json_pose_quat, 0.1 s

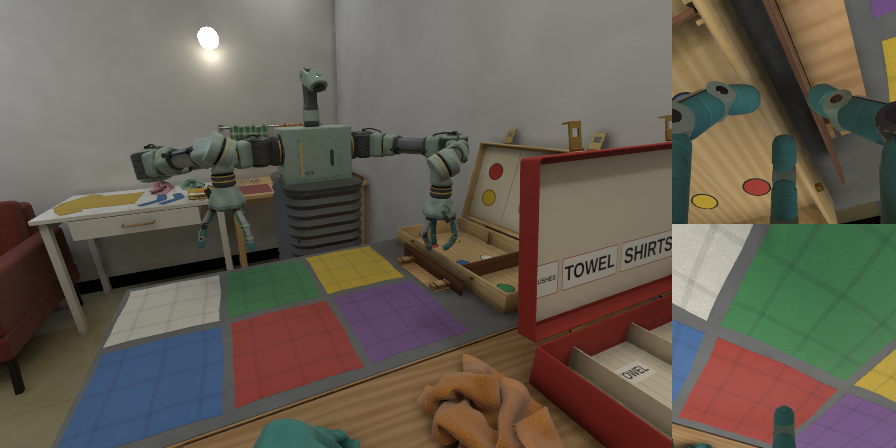R 406 -357 167, 0 0 -100, 0 100 0, 142, tips 0 -82 147, 71 41 147, -71 41 147. L 548 217 99, 0 0 -100, 11 -99 0, 36, tips 0 26 147, 22 -13 147, -22 -13 146. Base. Camera 1243 -359 484, -88 32 -34, 35 93 -3
{"right": {"position": [0.406, -0.357, 0.167], "rotation": [0.001, 0.000, -1.000, 0.000], "gripper": 0.142, "thumb": [0.000, -0.082, 0.147], "index": [0.071, 0.041, 0.147], "middle": [-0.071, 0.041, 0.147]}, "left": {"position": [0.548, 0.217, 0.099], "rotation": [0.000, 0.998, 0.056, 0.001], "gripper": 0.036, "thumb": [0.000, 0.026, 0.147], "index": [0.022, -0.013, 0.147], "middle": [-0.022, -0.013, 0.146]}, "base": [0.000, 0.000, 0.000]}

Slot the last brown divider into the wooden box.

{"left": {"position": [0.544, 0.206, 0.090], "rotation": [0.000, 1.000, 0.008, 0.000], "gripper": 0.035, "middle": [-0.023, -0.013, 0.146]}}
